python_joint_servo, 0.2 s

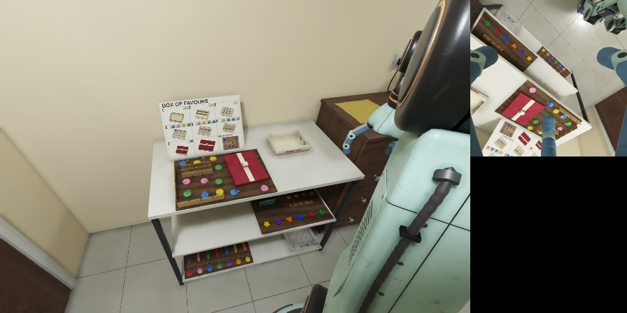R joints 69 4 103 4 71 -151, 158 -380 410, -1 -1 -100, 16 99 -1, 113, tips 0 -66 147, 55 32 147, -55 32 147. Torso joints 318. Base. Camera 36 159 779, 61 -46 -65, -60 -80 0
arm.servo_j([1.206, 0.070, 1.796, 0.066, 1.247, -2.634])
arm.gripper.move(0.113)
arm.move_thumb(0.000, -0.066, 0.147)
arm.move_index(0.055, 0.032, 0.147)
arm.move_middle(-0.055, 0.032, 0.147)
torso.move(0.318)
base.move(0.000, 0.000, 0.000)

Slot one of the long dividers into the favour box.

arm.servo_j([1.074, 0.047, 1.813, 0.070, 1.249, -2.312])
arm.gripper.move(0.097)
arm.move_thumb(0.000, -0.060, 0.147)
arm.move_index(0.045, 0.026, 0.147)
arm.move_middle(-0.045, 0.026, 0.147)
